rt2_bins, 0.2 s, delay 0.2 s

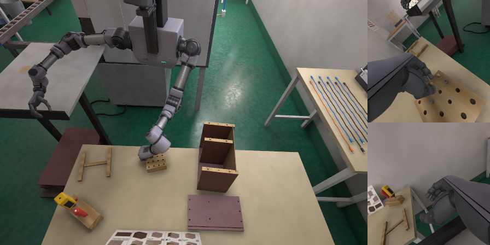R 501 -577 986, 41 77 -50, 88 -47 0, 42, tips 15 18 125, 23 76 126, 5 76 125, -13 76 122, -34 76 109. L 572 71 828, 0 0 -100, -4 100 0, 18, tips 15 -30 125, 22 -63 126, 5 -64 125, -11 -40 66, -27 -37 59. Base. Camera 1047 360 1855, -60 -10 -79, -20 98 3

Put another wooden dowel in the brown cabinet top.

0 128 128 128 128 128 128 142 128 128 128 128 128 128 128 128 128 128 128 128 128 128 128 128 128 128 128 128 128 209 128 127 128 128 128 128 128 128 128 128 128 128 128 128 128 128 128 128
